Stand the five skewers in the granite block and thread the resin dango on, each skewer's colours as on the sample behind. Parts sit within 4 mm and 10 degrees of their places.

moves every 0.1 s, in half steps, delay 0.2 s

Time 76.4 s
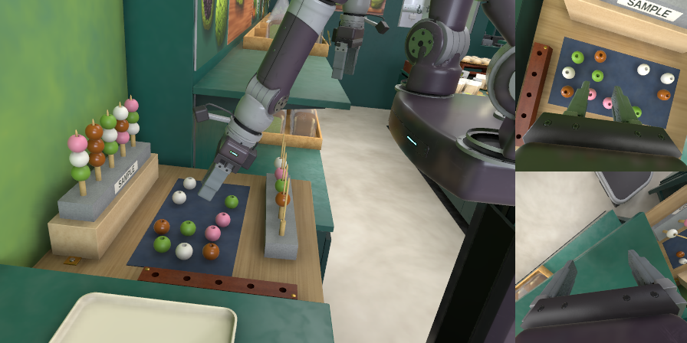C525 R567549531500600500450500413094e592442489 L478596420455590498498501600042e536484407

L482540494
L496526499
L504512499
hold
hold
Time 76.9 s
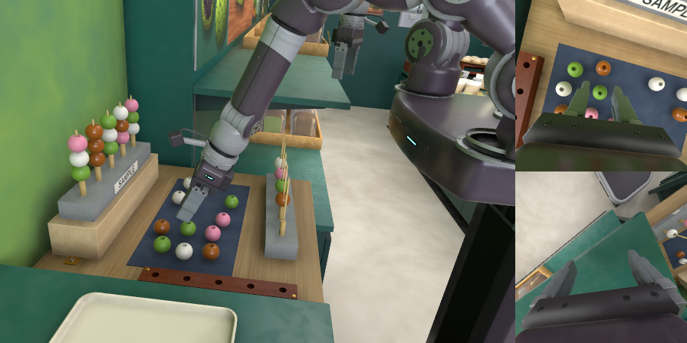C525 R567549531500600500450500413094e592442489 L473605418456590498498501600042e531493407

hold
L500528500
L500554500
L502550500
L504532499
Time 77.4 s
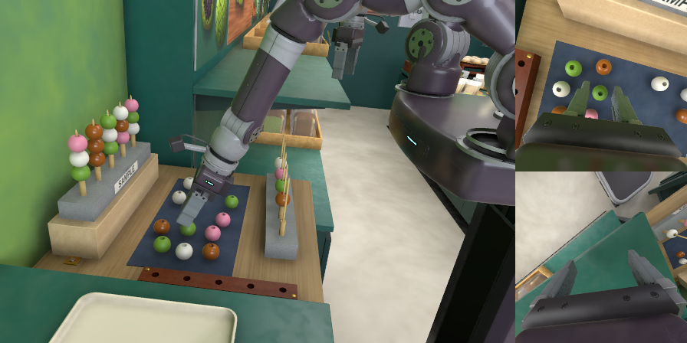C525 R567549531500600500450500413094e592442489 L472610418456590498498501600042e531496407

L504516499
hold
L501498498
L500498498500498500460
L501498498500498500460
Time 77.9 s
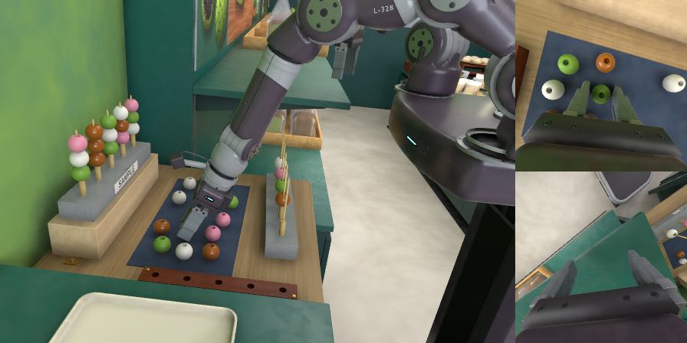C525 R567549531500600500450500413094e592442489 L472616419455590498498501600042e530504407

L501498498500500500470
hold
hold
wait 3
L504470499
L508438498
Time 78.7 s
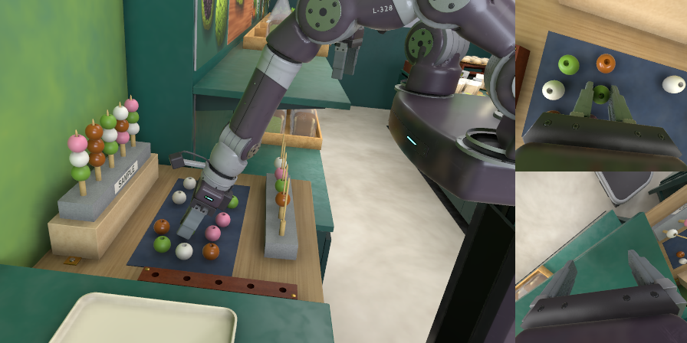C525 R567549531500600500450500413094e592442489 L472616418456590498497501600030e530504408

L520416497
L533408493500502500500
L546408492
L558412491
L567420489500502498500
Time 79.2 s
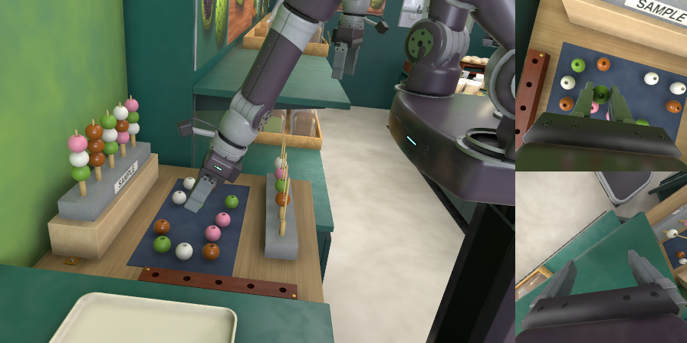C525 R567549531500600500450500413094e592442489 L477597418455589499498501600030e535488406

L575428487
L583436487
L590444487
L594452486500502498500
L595462486
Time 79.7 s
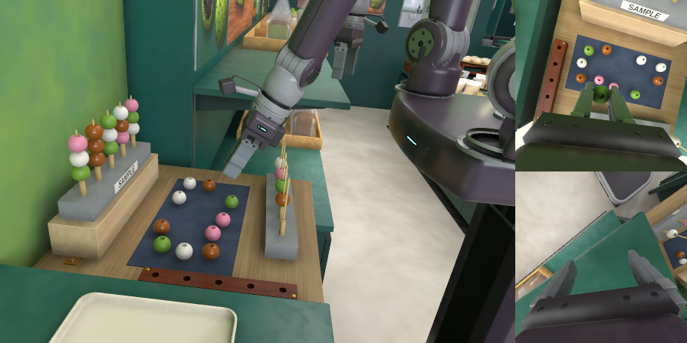C525 R567549531500600500451500413094e592442489 L496577416455589499499501600030e551467402

L594480486
L583500487
L551514491
L519522495e499512504
L503516497500502498500
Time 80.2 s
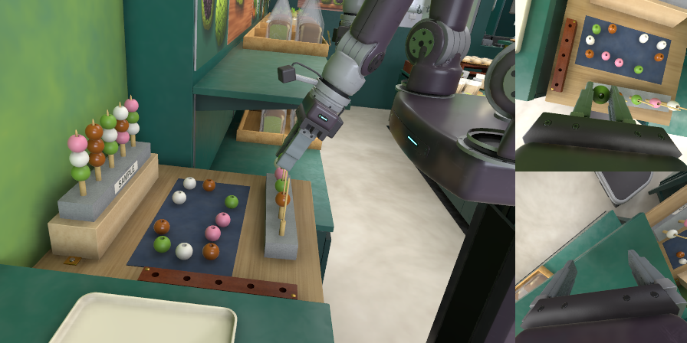C525 R567549531500600500450500413094e592442489 L520572413455589499500501600030e572458396

hold
hold
hold
L502508500
L502520500
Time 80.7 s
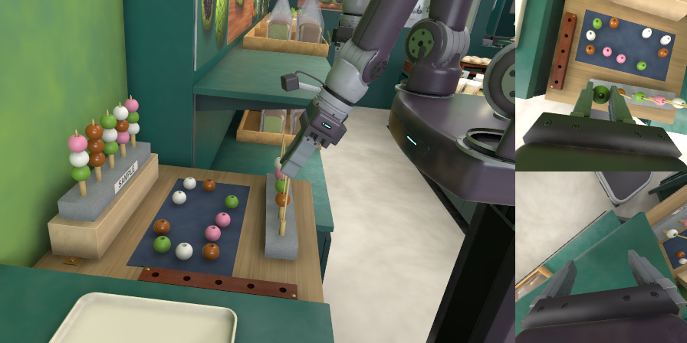C525 R567549531500600500450500413094e592442489 L520574413456590499501501600030e571459397

L500528500e488522509
Re500498500 L500534500e486526510
L502550500
L501566498
L501572498
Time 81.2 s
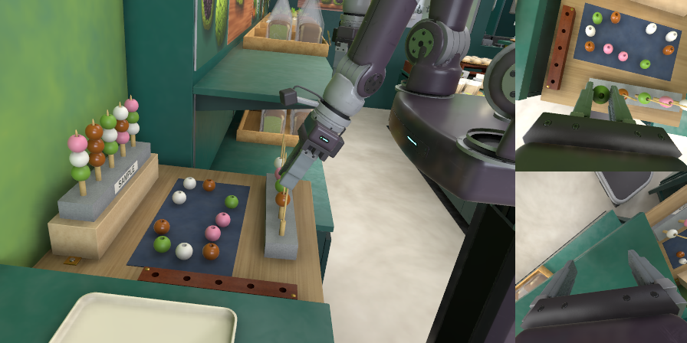C525 R567549531500600500450500413094e592442489 L521583413456590499501501600030e568467399

Re500498500 L501570498e481562513
L501552498e479542514
L502530500
L502512500
hold
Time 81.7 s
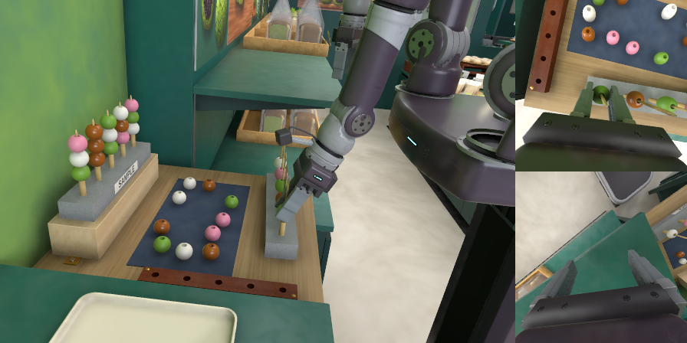C525 R567549531500600500450500413094e592442489 L521599413456590500501501600030e563481402

hold
hold
L500500498500500500512
hold
hold
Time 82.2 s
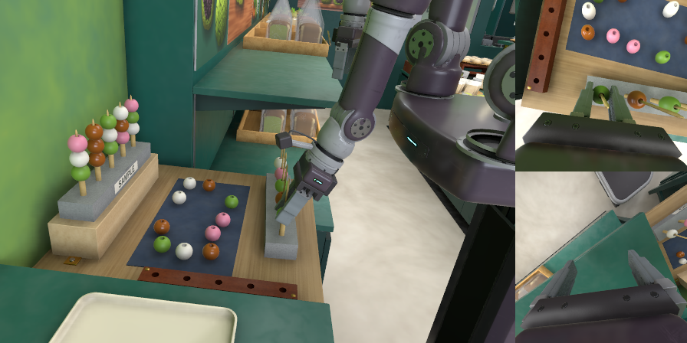C525 R567549531500600500450500413094e592442489 L521600413456590500501501600040e563481402

hold
L498496499
L479480499
L457462501
L436450508500498498500
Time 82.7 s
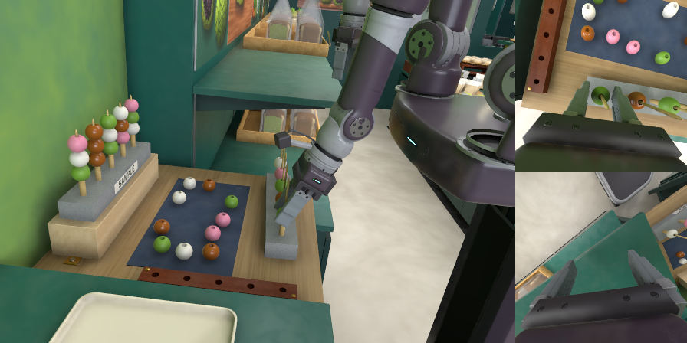C525 R567549531500600500450500413094e592442489 L520599413456590500501501600042e563481402

L425448521
L426462548501498496500
L436482574500498494500
L449502592500498494500
L461518599501498496500
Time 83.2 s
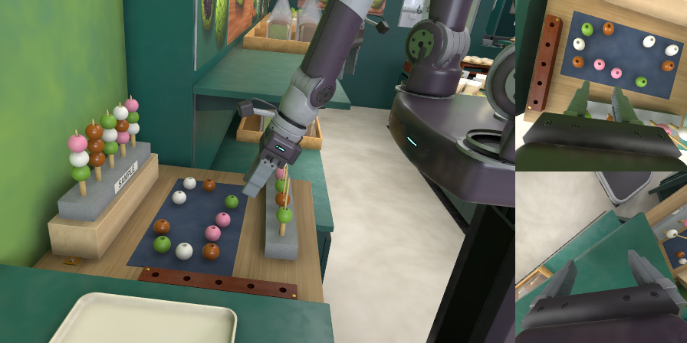C525 R567549531500600500450500413094e592442489 L500588423459591499499501600042e549472409

L474532598503498495500
L482544591503498495500
L487552571
L492552550502500500500
L496540526
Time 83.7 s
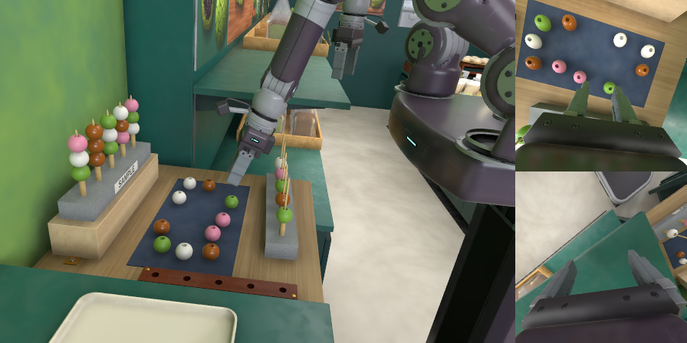C525 R567549531500600500451500413094e592442489 L494599447465594497497502600042e541484427

L500526508
L500512500
hold
hold
hold
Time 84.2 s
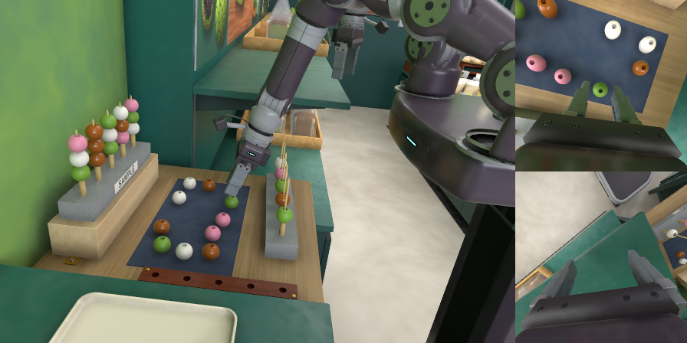C525 R567549531500600500450500413094e592442489 L493606450465594498497501600042e540491430

L500526500
L500550500
L501548498
L501532498
L501516498
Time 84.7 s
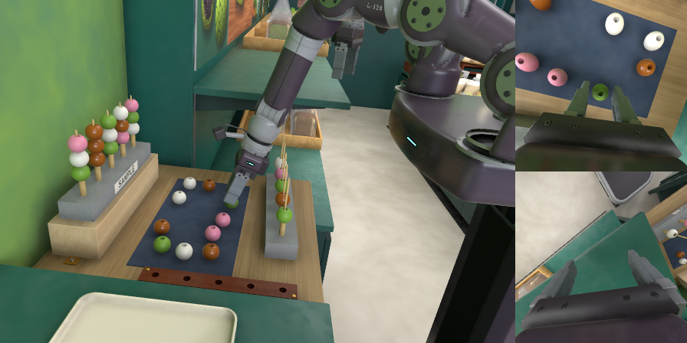C525 R567549531500600500450500413094e592442489 L493613450465594498497501600042e539496431

hold
hold
L502498500500500500460
L502498500500500500460
L501498498500500500470
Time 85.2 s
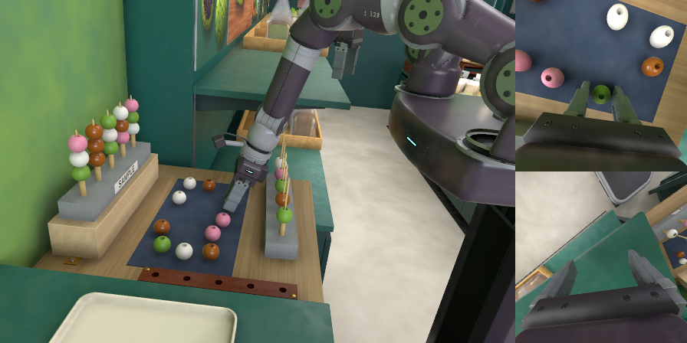C525 R567549531500600500450500413094e592442489 L493616450465594498497501600040e538500431

hold
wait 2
L502466500
L505432503
L515412509500502500500
L524402514
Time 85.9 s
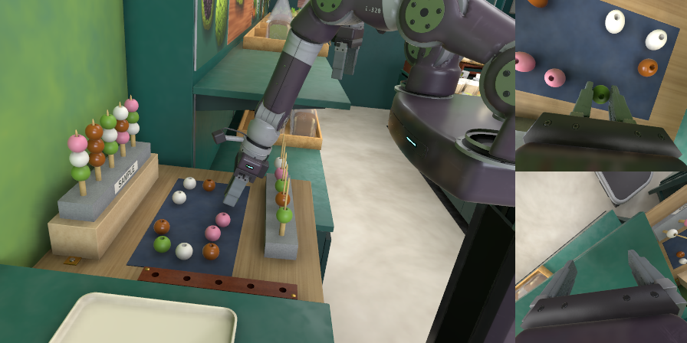C525 R567549531500600500450500413094e592442489 L493609451465594499497501600031e539494430

L533400525500502498500
L542404535
L550412543500502498500
L556418548
L563428554500502500500
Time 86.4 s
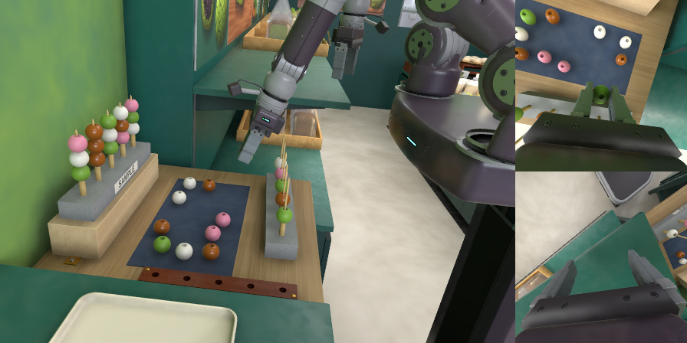C525 R567549531500600500450500413094e592442489 L500586458465594499499500600031e548477429

L569440559
L571462560500502498500
L566484557500502498500
L542506537
L516520513
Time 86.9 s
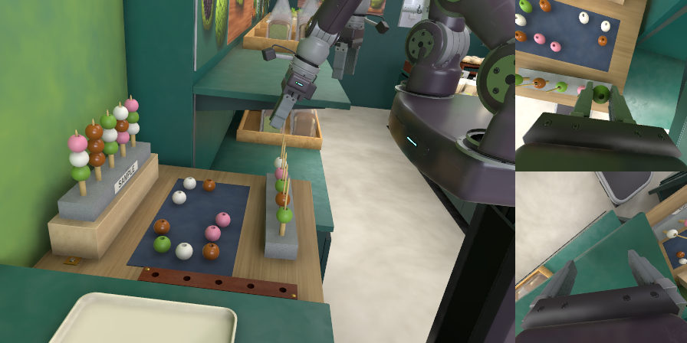C525 R567549531500600500451500413094e592442489 L517571473465594499501501600031e563467432

L502516500
hold
hold
hold
L504508499
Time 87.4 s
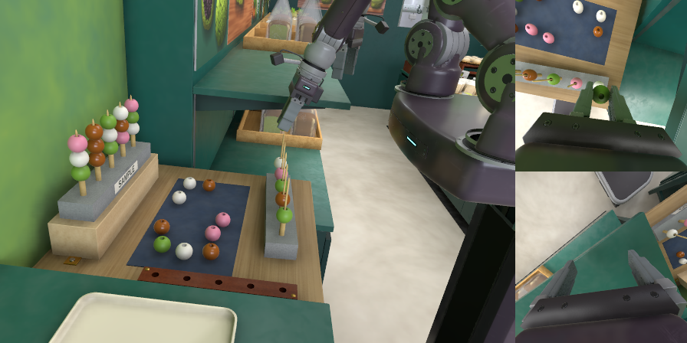C525 R567549531500600500451500413094e592442489 L521574477465594500501501600031e565469436

L504520499
L501530498
L500538498
L500554498
L501566498
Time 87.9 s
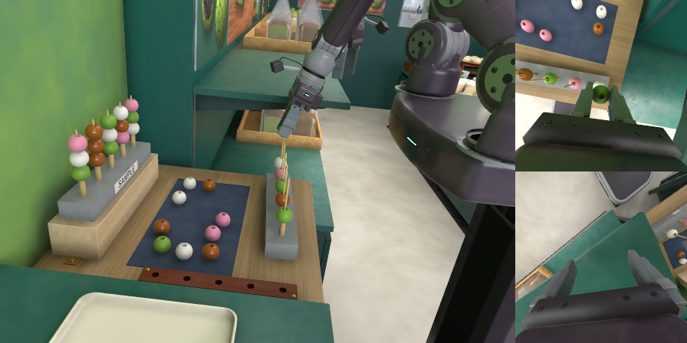C525 R567549531500600500450500413094e592442489 L521579477465594499501501600031e564472437

L501556498
L501534498
L501514498
hold
hold
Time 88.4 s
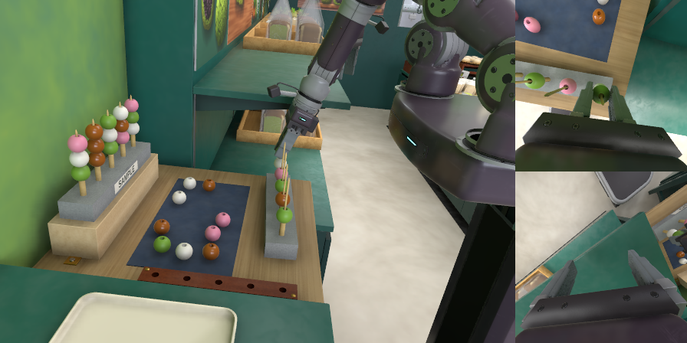C525 R567549531500600500450500413094e592442489 L521593477465594500501501600031e562482442

hold
hold
L501498498500500500511
hold
hold
hold
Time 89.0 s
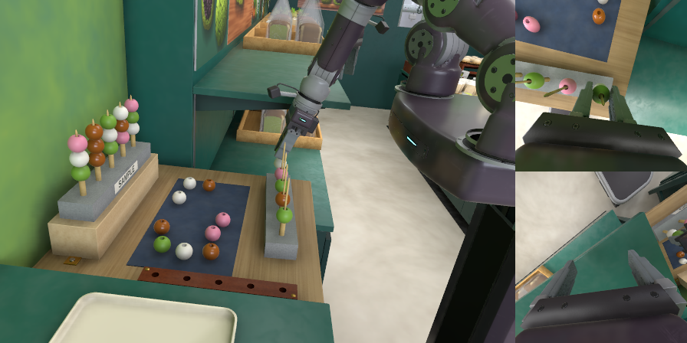C525 R567549531500600500450500413094e592442489 L521593477465594500501501600042e562482442

L487492497500500502500
L462482495501500504500
L433480490500498506500
L410486486500498508500
L398496481501498510500
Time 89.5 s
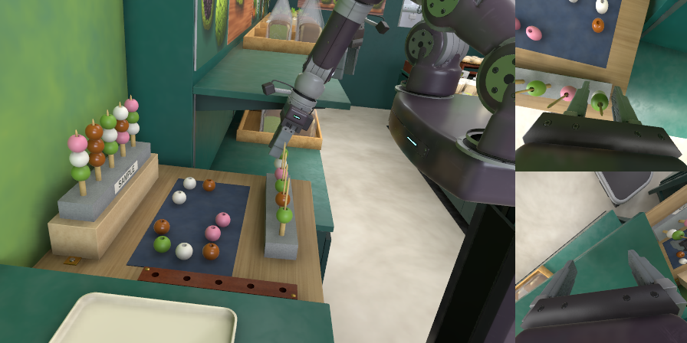C525 R567549531500600500450500413094e592442489 L513590476463593499500501600042e558482440

L396506479499498513500
L396518479500498515500
L400530480502498514500
L417542482501498512500
L443552486501498510500
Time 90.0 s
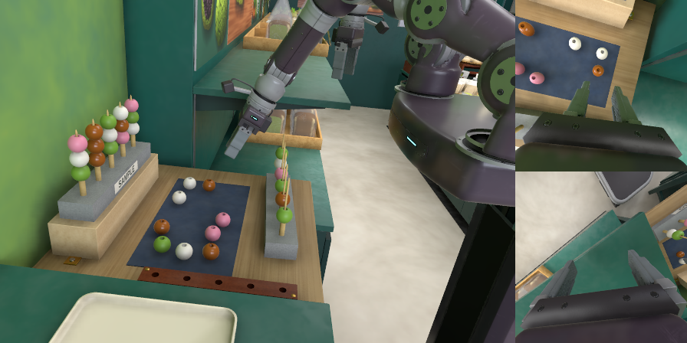C525 R567549531500600500450500413094e592442489 L485593471454589498498501600042e545493437

L469550491
L491538498501500504500
L500522500
hold
L501500498
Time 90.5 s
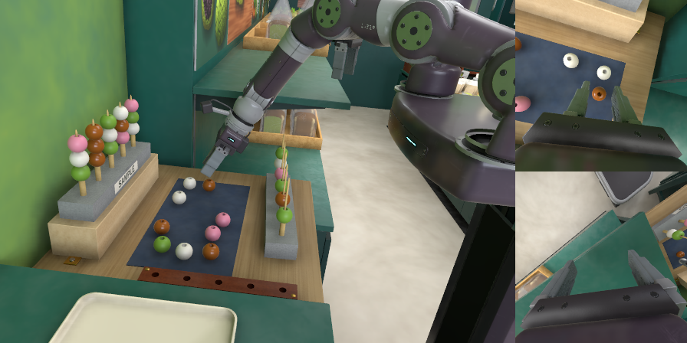C525 R567549531500600500450500413094e592442489 L476604469450586498497501600042e541505436

hold
hold
L502526500
L504552499
L503550497
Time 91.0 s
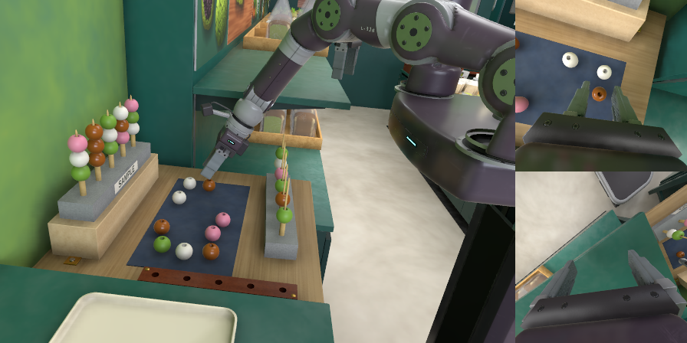C525 R567549531500600500451500413094e592442489 L476606469449586498497501600042e540506437

L501532498
L501516498
hold
hold
L501498498500500502460
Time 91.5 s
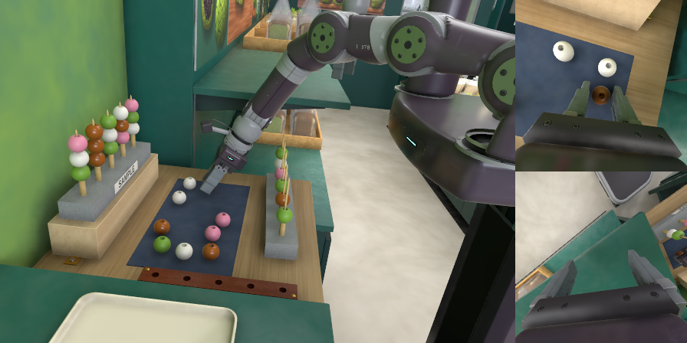C525 R567549531500600500450500413094e592442489 L476616469450586498497501600042e540515437

L501498498500500500460
L502498500500500500462
hold
hold
hold
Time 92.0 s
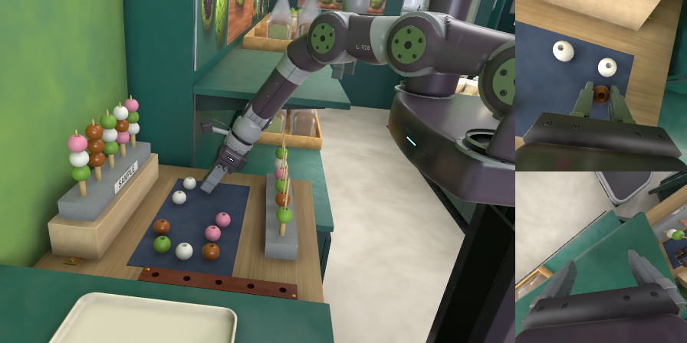C525 R567549531500600500450500413094e592442489 L476616469449586498497501600030e540516437

L503470497
L507440496500502500500
L517418496
L529408493
L541406490
L550410487
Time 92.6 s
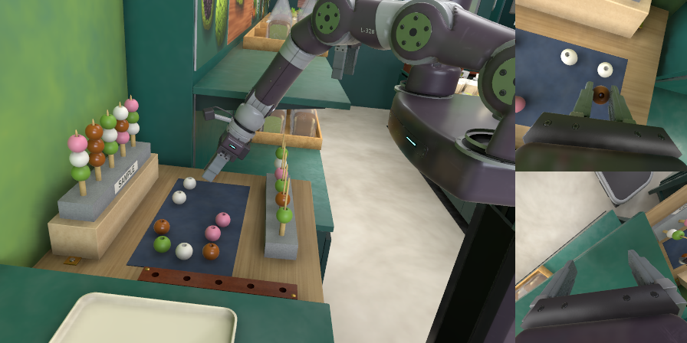C525 R567549531500600500450500413094e592442489 L478605469449586499498501600030e541505437

L562418484500502498500
L570424484
L576432482498502499500
Re500502500 L582440481e551426489
L588448480
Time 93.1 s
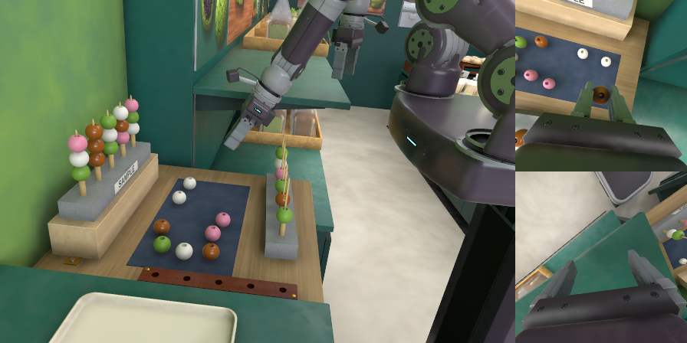C525 R567549531500600500450500413094e592442489 L494580466449586500500500600030e554475432

L592460479500500500500
L588480480
L576496483498500499500
L548512488
L519522493
